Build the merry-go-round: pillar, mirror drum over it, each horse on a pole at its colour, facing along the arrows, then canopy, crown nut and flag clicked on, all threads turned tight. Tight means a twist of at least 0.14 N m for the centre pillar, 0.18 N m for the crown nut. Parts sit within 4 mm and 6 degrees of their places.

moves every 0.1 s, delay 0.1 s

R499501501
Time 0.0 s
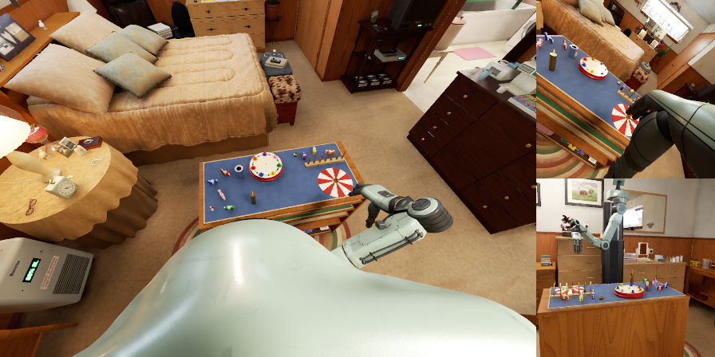C557 R588667320501600500481500598115t519487648i527625649m505626650r484626645e531658266 E488558

R495501503
R488500506
R475498511
R463497515501500500500
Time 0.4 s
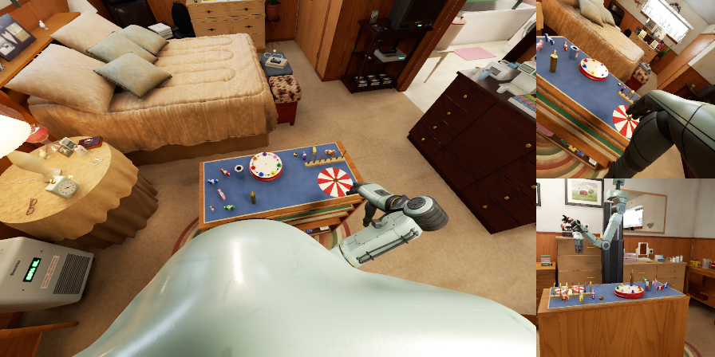C557 R584667322501600501481500598115t519487648i527625649m505626650r484626645e530658267 E488558

R455497516
R450497517
R448498519
R448498520
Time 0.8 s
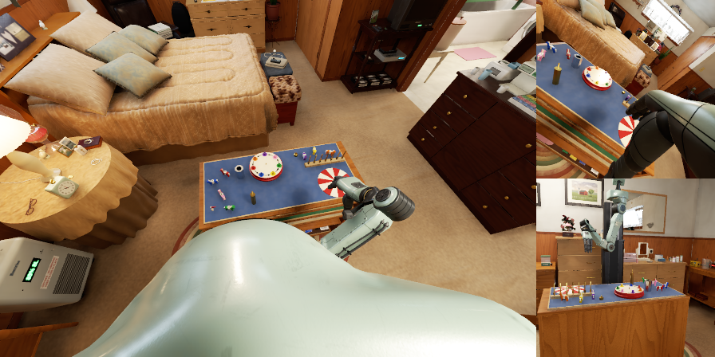C557 R564665329501600501481499598115t519487648i527625649m505626650r484626645e519662266 E488558

R449498520501500501500
R449499519
R448499519501500502500
R448499519
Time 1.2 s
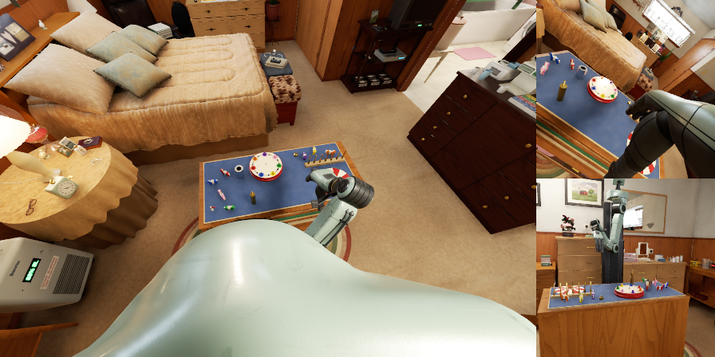C557 R541663337501600502481498598115t519487648i527625649m505626650r484626645e507665265 E488558

R448500519501499501500
R448500520502499501500
R448500520
R449501519
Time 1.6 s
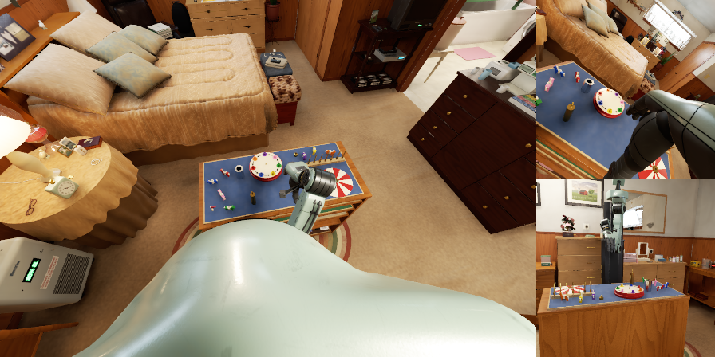C557 R518662345500600503481497598115t519487648i527625649m505626650r484626645e500666263 E488558

R449501520501500501500
R448501520
R448502520502500501500
R448503520
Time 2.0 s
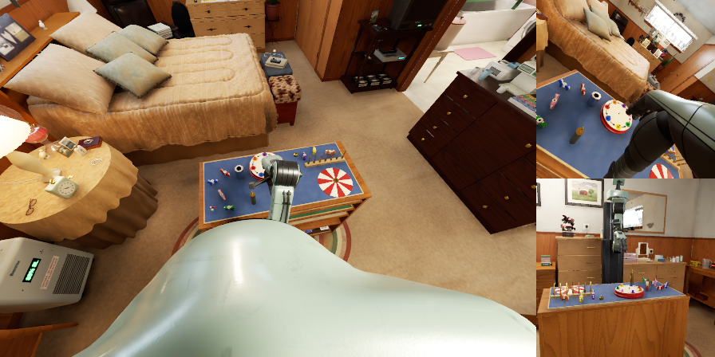C557 R495662353500600504481496598115t519487648i527625649m505626650r484626645e495666264 E488558

R452504519
R456505517501500502500
R466508514
R479509510
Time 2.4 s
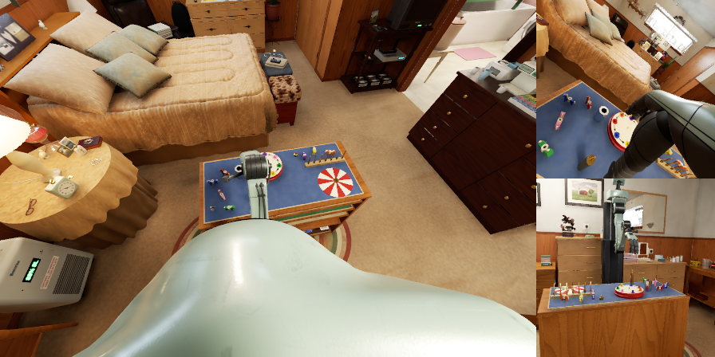C557 R474663360499600505481495598115t519487648i527625649m505626650r484626645e491665267 E488558

R490507506
hold
R500503501
hold
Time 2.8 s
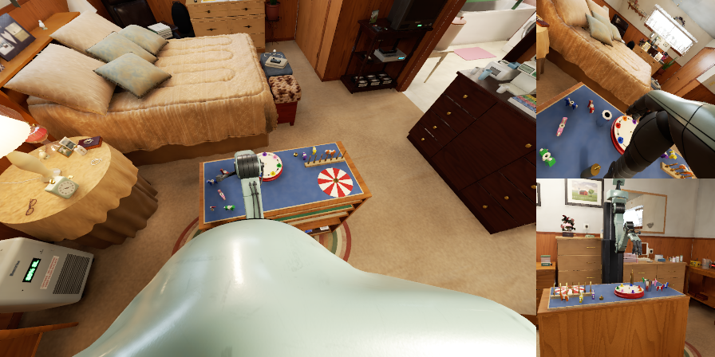C557 R470665362499600506481494598115t519487648i527625649m505626650r484626645e490665268 E488558

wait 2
R500502502
R500503503
R500503504
hold
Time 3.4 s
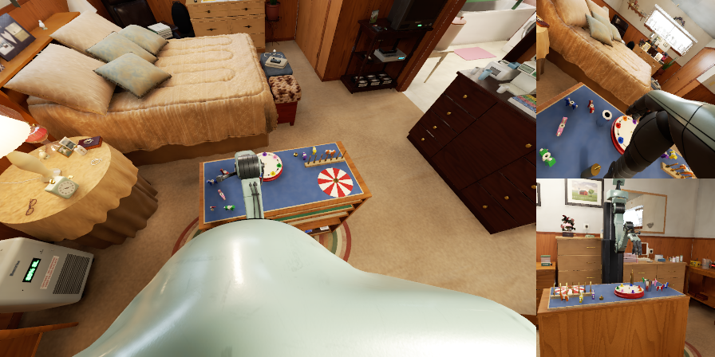C557 R470666362499600506481494598115t519487648i527625649m505626650r484626645e490665268 E488558

hold
hold
B500500499
B500500496
B500500490
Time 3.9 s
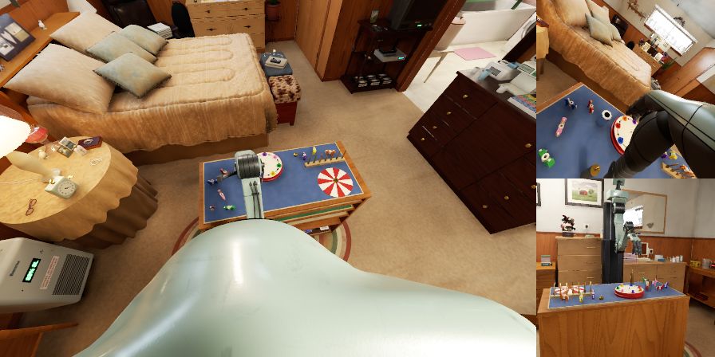C557 R470666363499600506481494598115t519487648i527625649m505626650r484626645e490665268 E488558

B500500483
B500500477
B501500473
B501500468
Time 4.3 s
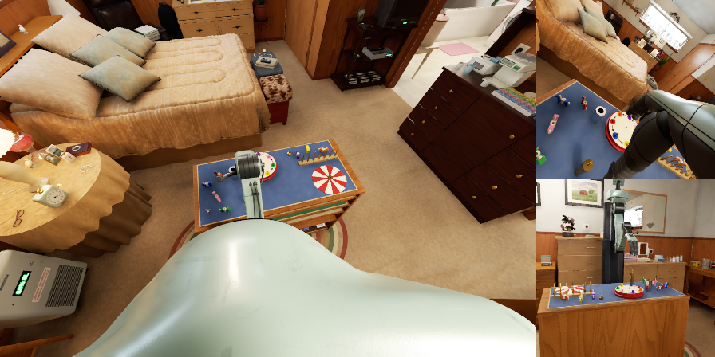C557 R470666363499600506481494598115t519487648i527625649m505626650r484626645e489665268 E488558

R500502502 B501499463
B501499458
B500499454
R501502501 B498499449
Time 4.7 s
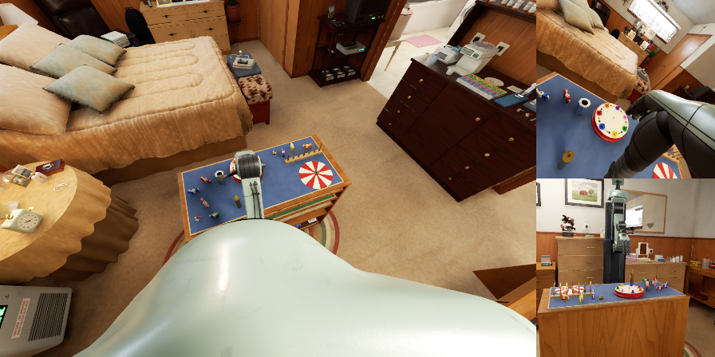C557 R470666363499600506481494598115t519487648i527625649m505626650r484626645e489665267 E488558

B498499444
B498499440
B499499438
B499499436
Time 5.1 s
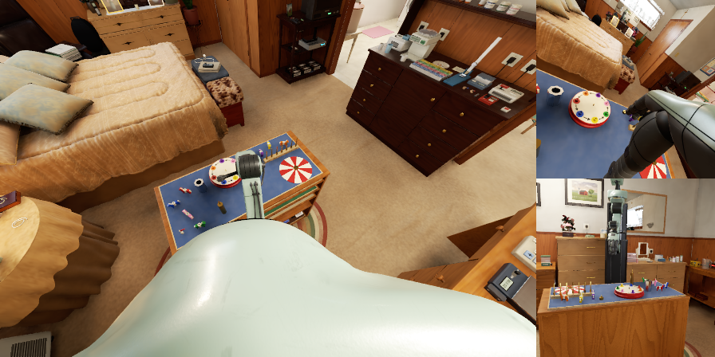C557 R470666363499600506481494598115t519487648i527625649m505626650r484626645e489665268 E488558

B499499434
R500502502 B500499432
B500499431
B500499431
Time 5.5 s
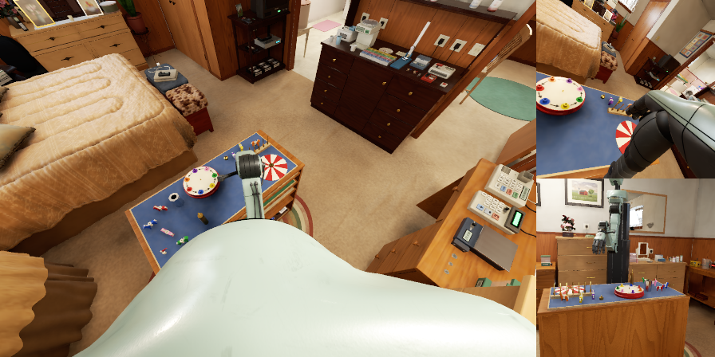C557 R471666363498600506481494598115t519487648i527625649m505626650r484626645e489665268 E488558

B499499432
B500499432
B500499433
B500499435
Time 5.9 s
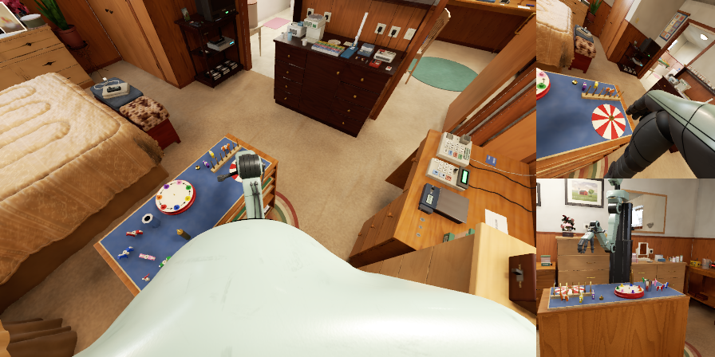C557 R471666363498600506481494598115t519487648i527625649m505626650r484626645e489665268 E488558

B499499437
B499499439
B499499442
B500499446
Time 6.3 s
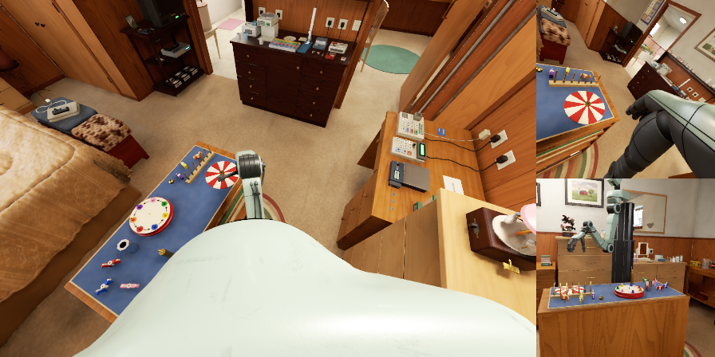C557 R471666363498600506481494598115t519487648i527625649m505626650r484626645e489665268 E488558

R499502501 B500499449
B500499454
B500499460
B500499465
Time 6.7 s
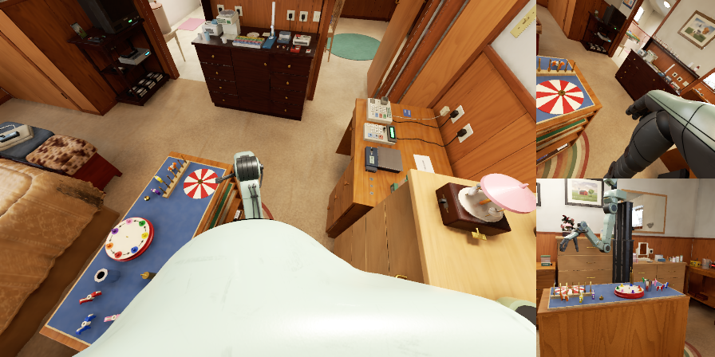C559 R467666357498600505481495598115t519487648i527625649m505626650r484626645e483665258 E488558

R490497491 B499499471
B499499475
B499499479
R497503504 B499499485
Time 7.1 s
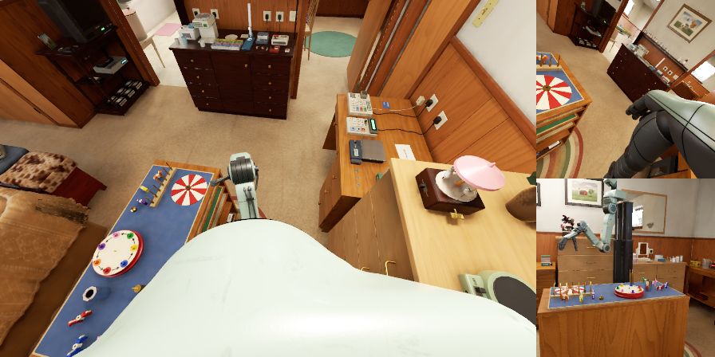C558 R464665356498600506481494598115t519487648i527625649m505626650r484626645e482665259 E488558

R499502502 B499499491
B501499496
B507499499
B517499502
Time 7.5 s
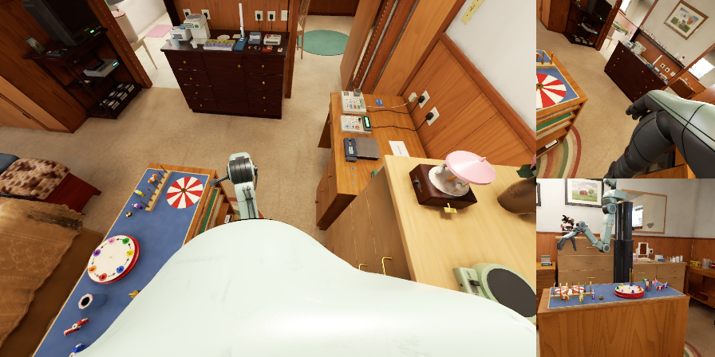C558 R463665356498600506481494598115t519487648i527625649m505626650r484626645e481665259 E488558

R498503503 B527500506
B537500511
B545501511
B551501511
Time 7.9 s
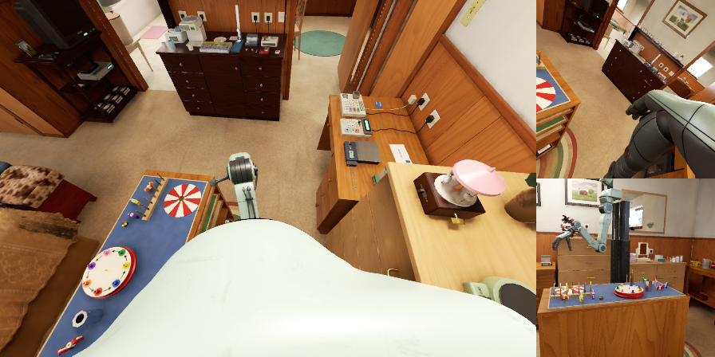C558 R463665356498600506481494598115t519487648i527625649m505626650r484626645e482665256 E488558

B555501510
B557502508
B558502508
B556502505
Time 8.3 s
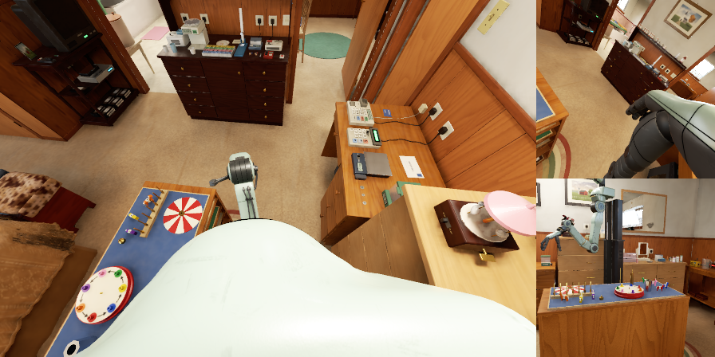C558 R463665356498600506481494598115t519487648i527625649m505626650r484626645e482665255 E488558

B552502503
B546502502
B539502501
B530502501
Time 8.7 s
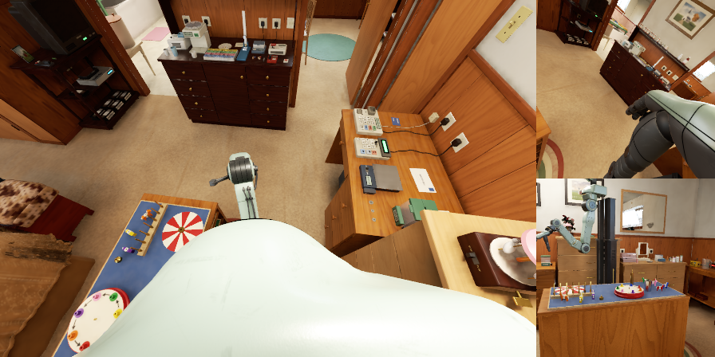C558 R463665356499600506481494598115t519487648i527625649m505626650r484626645e482665256 E488558

B520502499
B510502498
B502502500
B499502506
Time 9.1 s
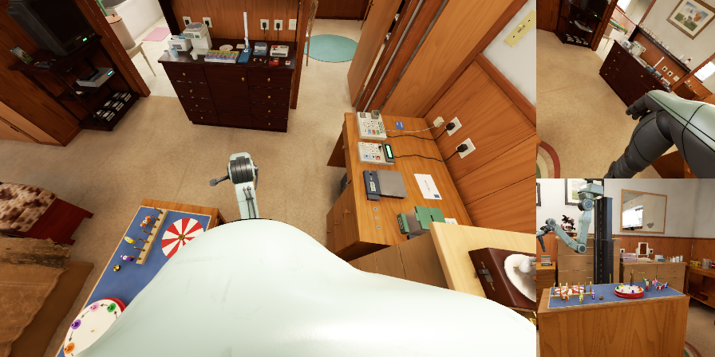C558 R464665356499600506481494598115t519487648i527625649m505626650r484626645e483665258 E488558

B499502515
B500502524
B500502530
B500502536
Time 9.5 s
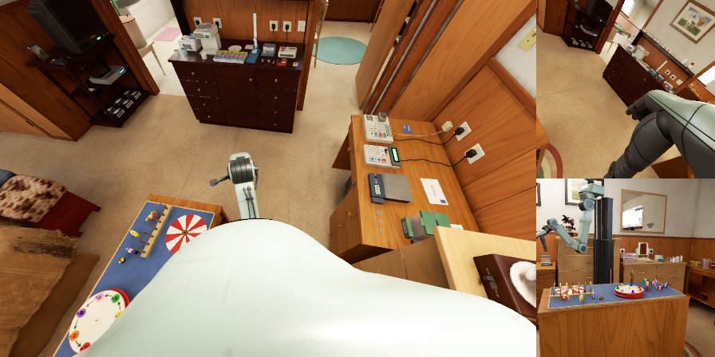C558 R463665357498600506481494598115t519487648i527625649m505626650r484626645e482666260 E488558

R496504504 B500502542
B500502548
B500502552
B500502556
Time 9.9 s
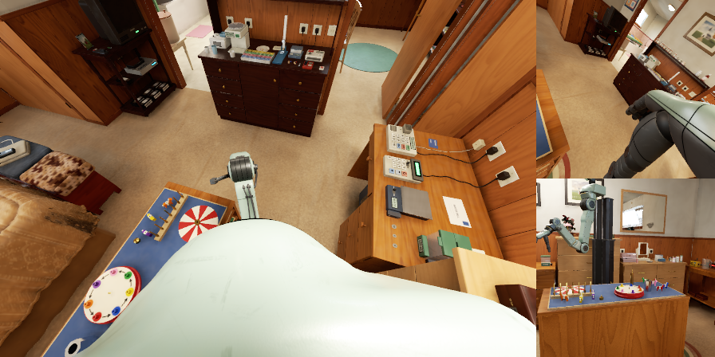C558 R463666360499600506481494598115t519487648i527625649m505626650r484626645e482666265 E488558

B500502559
B500502562
R497501500 B500502564
B499502566
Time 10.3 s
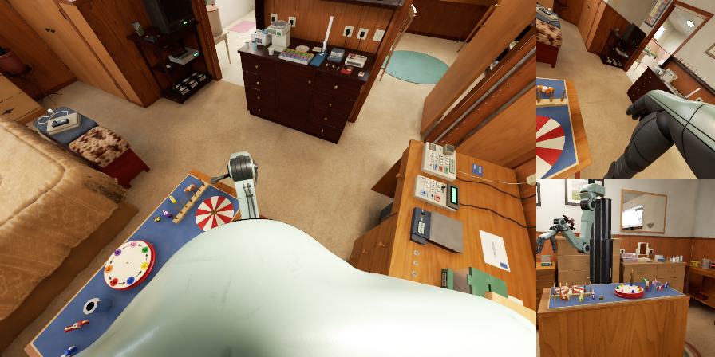C558 R463666360498600506481494598115t519487648i527625649m505626650r484626645e482666265 E488558

B499502567
B499502567
B499502566
B499502564
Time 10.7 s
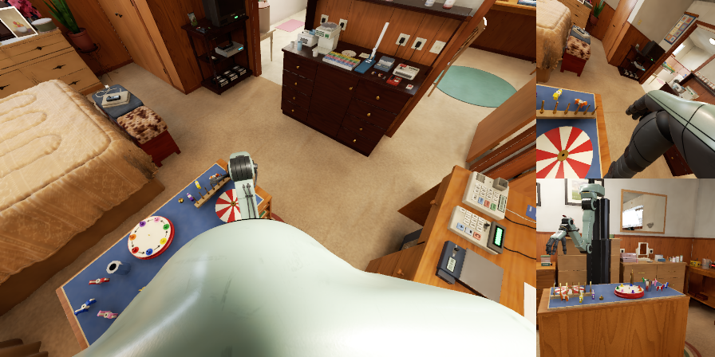C558 R463666360499600506481494598115t519487648i527625649m505626650r484626645e483666264 E488558

B499502562
B499502557
B498502554
B498502548
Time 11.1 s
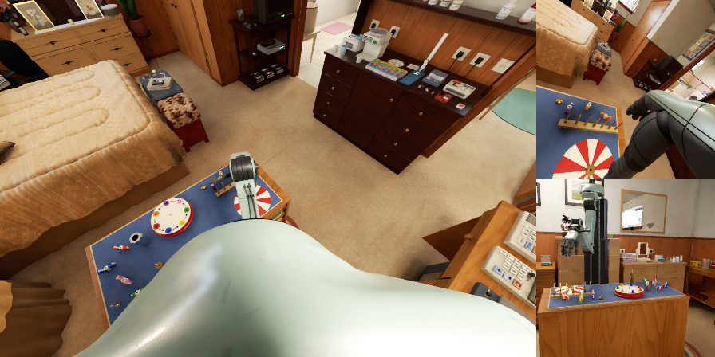C558 R465666361499600506481494598115t519487648i527625649m505626650r484626645e485666265 E488558

B499502544
R507502505 B499502538
B498502531
B498502526
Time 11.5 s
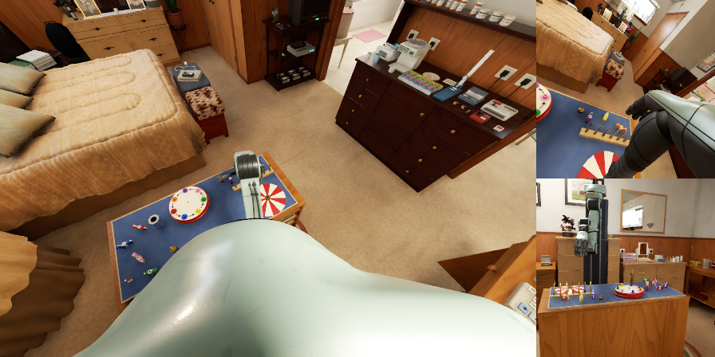C558 R470666362499600506481494598115t519487648i527625649m505626650r484626645e491665267 E488558

B498502521
B498502513
R498502502
hold
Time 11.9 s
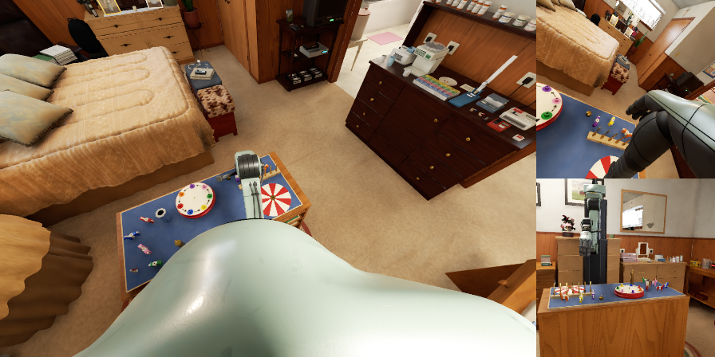C557 R470666363499600506481494598115t519487648i527625649m505626650r484626645e491665268 E488558

hold
hold
hold
hold
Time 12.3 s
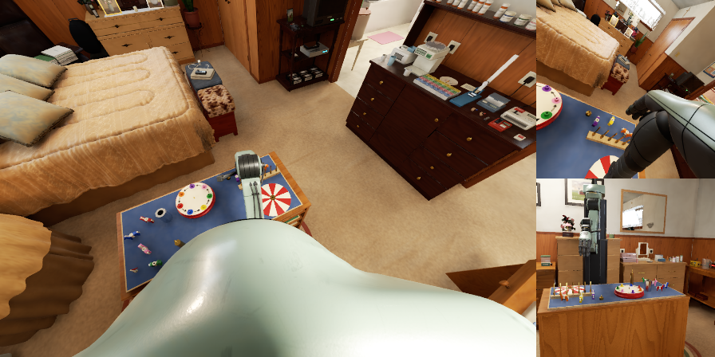C557 R470666363498600506481494598115t519487648i527625649m505626650r484626645e489665268 E488558

hold
hold
hold
hold
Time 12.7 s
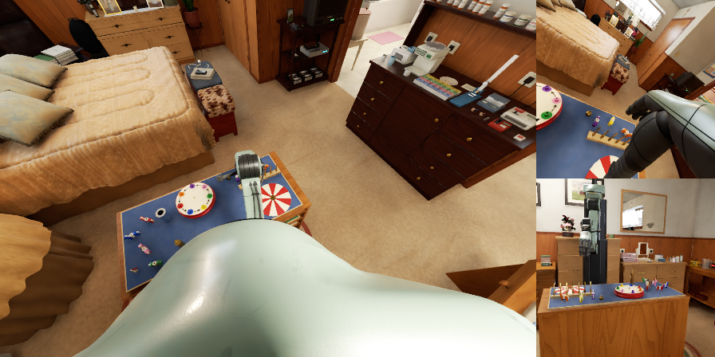C557 R470666363498600506481494598115t519487648i527625649m505626650r484626645e489665268 E488558

B500500500 E502500
E519502
E549506
E581510
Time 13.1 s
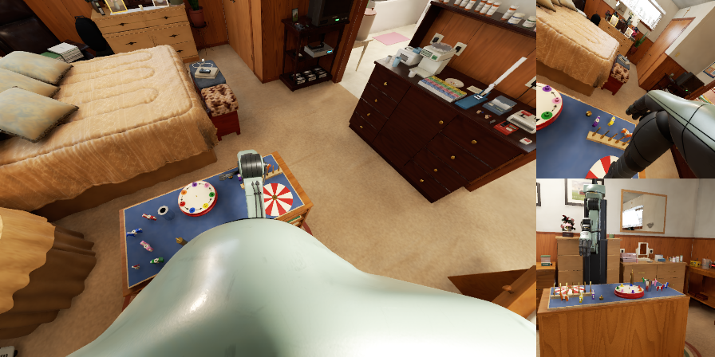C558 R476666364499600506485494599115t519487648i527625649m505626650r484626645e491665268 E491558

E601513
E602513
E582511
E550506
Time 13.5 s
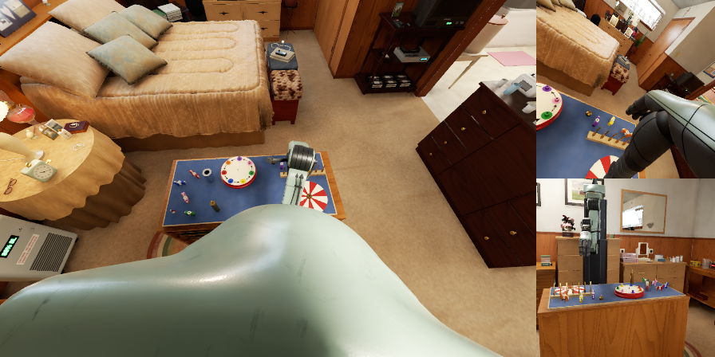C561 R530665361501600506526494597115t519487648i527625649m505626650r484626645e506664267 E514561

hold
hold
hold
hold
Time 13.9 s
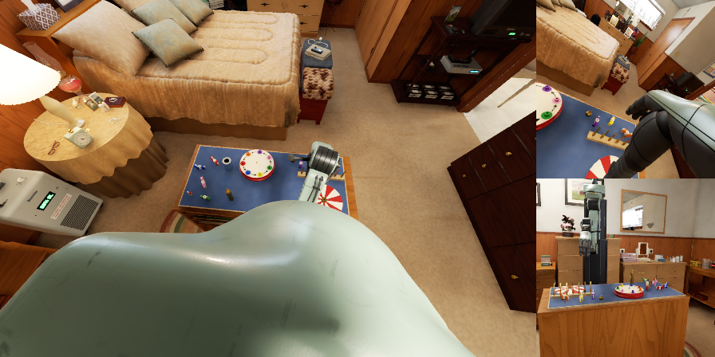C562 R545664357502600506537494593115t519487648i527625649m505626650r484626645e510664266 E521562

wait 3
Ri501500500r500496501
Ri502500500m501500500r499473499
Ri503500500m502500500r501433476
Rm503500500r503431446
Rr503458440
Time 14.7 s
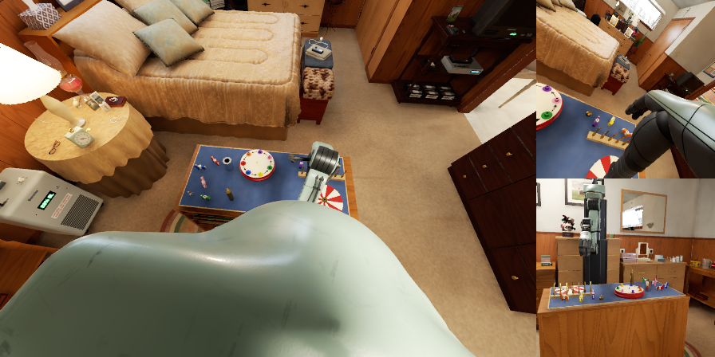C562 R545664356502600506537494593115t519487648i529625649m506626650r483590642e510664266 E521562

Rr502489461
Rr500501487
Rr500500495
R498502501500499500500t500502501i500495501m500498500r500500498
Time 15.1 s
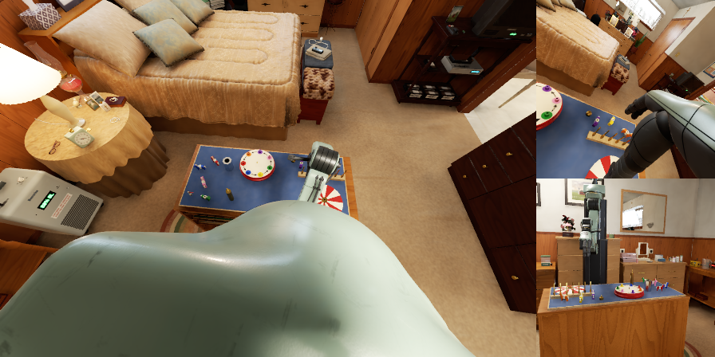C562 R545664356502600506537494593115t519487647i530625649m508626650r486548582e510664266 E521562

R492501500500497500500t500506501i500492501m500494500
R484501499500494500500t500509501i500490500m500491500
R473501498500489500500t500511501i500490500m500490500
R464501497500486500500t500509501i500490500m500489500
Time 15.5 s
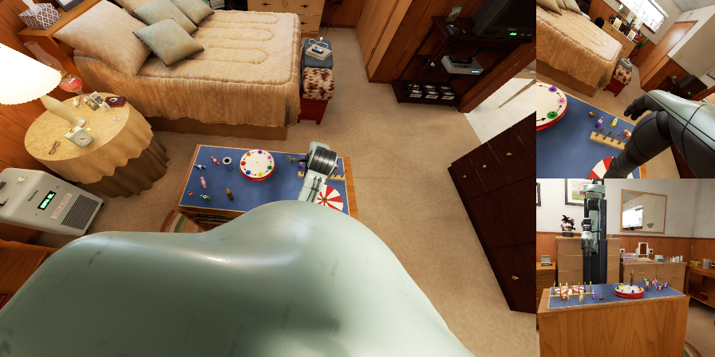C562 R541664356502600506533494594107t520492648i530616650m508620650r486548580e509664265 E521562

R458502496500484500500t500506500i500490500m500489500
R455503495500482501500t500503498i500489500m500489500
R454503495499482501500t500502498i500489500m500490500
R454503496499482501500t500506500i500489500m500490500
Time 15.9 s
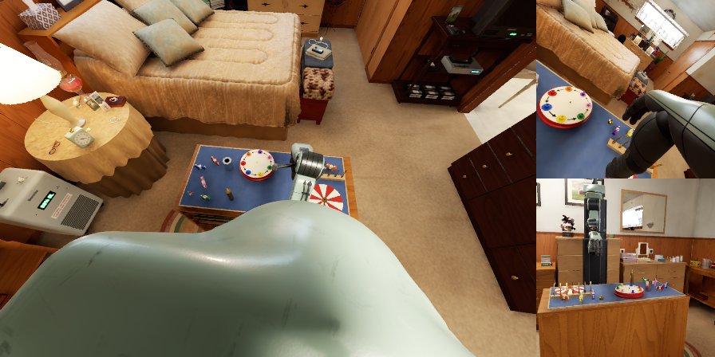C562 R524664354501600507509493599083t520502649i530603650m508606650r486548580e506665260 E521562

R454504496500481501500t500509500i500490500m500489500
R454505495500482501500t500510500i500495500m500489500
R454506495500482501500t500511500i500495500m500495500
R454506496500482501500t500511500m500495500
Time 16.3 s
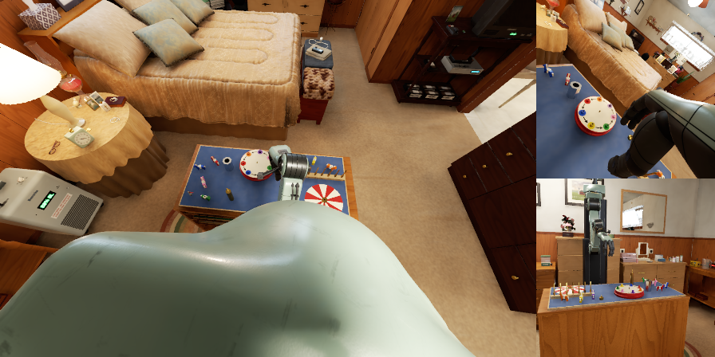C562 R503665351500600506482494598061t520511649i530590650m508592650r486548580e504665257 E521562

R454508496500482501500t500511500
R454509496500481501500t500503499i500496499m500496499r500500499
R454511495499481501500t500499500i500499500m500499500
R454513495499482501500t500501500
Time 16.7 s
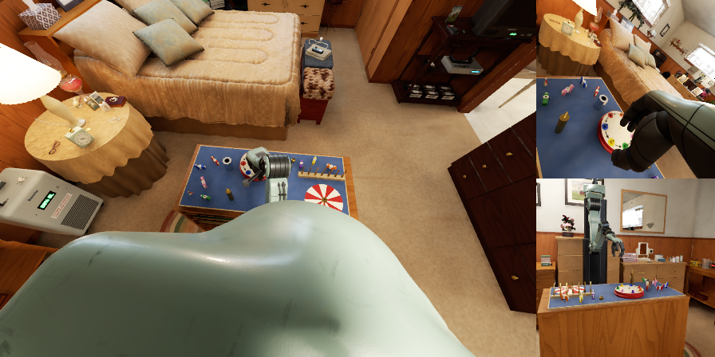C562 R482668349498600506455494589045t520523649i530586650m508587650r486548580e502666256 E521562

R454515496500482501500t500503500i500499500m500499500
R454518496500482501500t501514498i500494499m500494498r500500498
R455524496500483501500t500502500i500501500m500501500r500500501
R459529496500484502500m500502501r500500501
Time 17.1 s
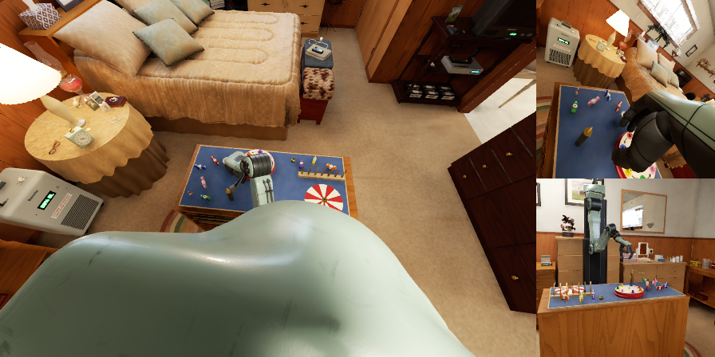C562 R462673346497600504433495574039t520526648i530584650m508585649r486548579e501665257 E521562

R469532497500487502500t499496501
R479532499500492501500
R489526501500496501500
R497518501
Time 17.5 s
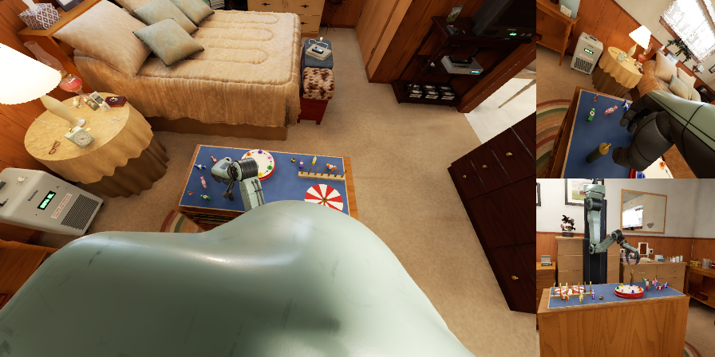C562 R447686345496600504420495560042t520526649i530587650m508587650r486548580e501666256 E521562

R500510501
R501504501500500500500
hold
hold
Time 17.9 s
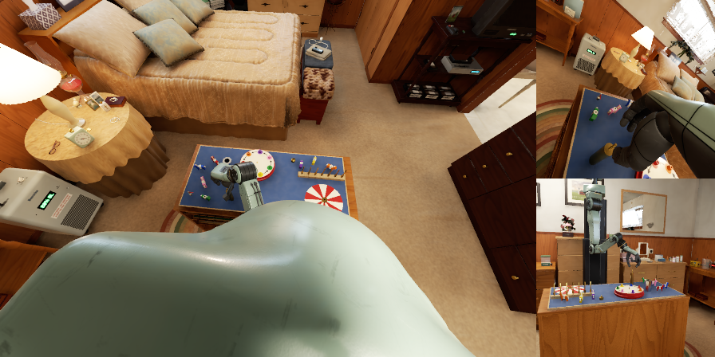C562 R446690345495600504419494558042t520526649i530587650m508587650r486548580e501666255 E521562

R500502502
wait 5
R500502501
hold
hold
R502509500
R503518499
R503528499
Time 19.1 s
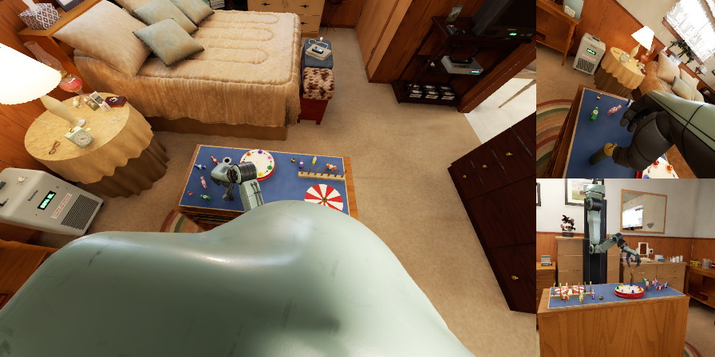C562 R446692344495600504419494558042t520526649i530587650m508587650r486548580e501666254 E521562

R502534500
R501534500
R500529501
R500522501
